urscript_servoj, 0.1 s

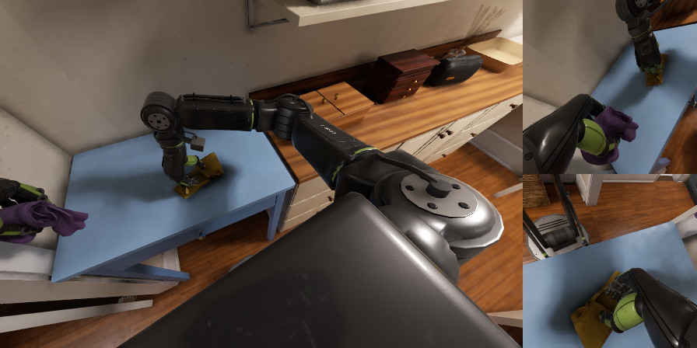R joints 72 15 -73 90 79 -95 -43, 441 -27 181, 18 -44 -88, -35 81 -47, 28, tips 15 25 124, 21 68 126, 4 68 125, -12 67 121, -28 70 109. L joints 39 64 -14 126 80 -88 12, 403 267 310, 0 0 -100, -84 55 0, 15, tips 15 -28 124, 21 -58 126, 4 -59 125, -12 -53 122, -28 -54 109. Torso joints 412. Base. Camera 81 -36 640, 46 -29 -84, -53 -85 0
servoj([1.2558, 0.2702, -1.2763, 1.5651, 1.3708, -1.6586, -0.7454]) # right
rq_move(181) # right
set_thumb([0.015, 0.025, 0.124]) # right
set_index([0.021, 0.068, 0.126]) # right
set_middle([0.004, 0.068, 0.125]) # right
set_ring([-0.012, 0.067, 0.121]) # right
set_little([-0.028, 0.070, 0.109]) # right
servoj([0.6753, 1.1112, -0.2367, 2.2071, 1.3918, -1.5436, 0.2144]) # left
rq_move(215) # left
set_thumb([0.015, -0.028, 0.124]) # left
set_index([0.021, -0.058, 0.126]) # left
set_middle([0.004, -0.059, 0.125]) # left
set_ring([-0.012, -0.053, 0.122]) # left
set_little([-0.028, -0.054, 0.109]) # left
set_torso([0.412])
set_base([0.000, 0.000, 0.0000])

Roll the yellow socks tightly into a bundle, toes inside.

servoj([1.2031, 0.3748, -1.1427, 1.5676, 1.5093, -1.6000, -0.8576]) # right
set_thumb([0.015, 0.026, 0.124]) # right
set_index([0.021, 0.069, 0.126]) # right
set_ring([-0.012, 0.069, 0.121]) # right
servoj([0.6784, 1.1100, -0.2382, 2.2069, 1.3918, -1.5458, 0.2159]) # left
rq_move(224) # left
set_thumb([0.015, -0.030, 0.124]) # left
set_index([0.021, -0.056, 0.125]) # left
set_middle([0.004, -0.058, 0.125]) # left
set_ring([-0.012, -0.052, 0.122]) # left
set_little([-0.028, -0.053, 0.109]) # left
